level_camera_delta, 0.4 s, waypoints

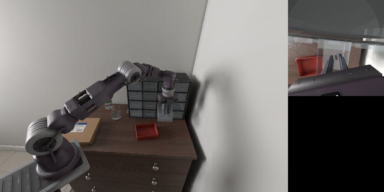R 143 484 609, 3 100 7, 96 -5 26, 20. Camera 1411, 0 51 86, 100 0 0

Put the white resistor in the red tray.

R500508500500500500480
